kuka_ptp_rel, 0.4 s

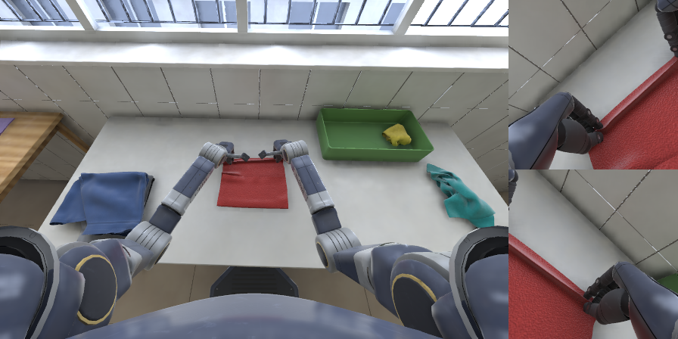R joints -1 23 -15 69 -1 -52 11, 590 -103 799, 5 1 -100, 99 12 5, 1, tips 15 36 125, 23 53 126, 2 51 127, -12 47 122, -28 49 109. L joints 22 27 -51 72 4 -52 25, 579 107 798, 5 -1 -100, -99 10 -5, 0, tips 16 -38 125, 23 -52 126, 4 -51 126, -13 -47 122, -28 -49 110. Torso joints 639. Base. Head 0 58. Camera 100 0 1486, 53 0 -85, 0 -100 0

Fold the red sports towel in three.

R: PTP_REL {A1 0.17, A2 -0.86, A3 -0.01, A4 2.38, A5 -0.46, A6 -0.59, A7 -0.06}
R: GRIP(0.0)
L: PTP_REL {A1 0.40, A2 -0.56, A3 -0.02, A4 1.98, A5 -1.07, A6 -0.94, A7 0.07}
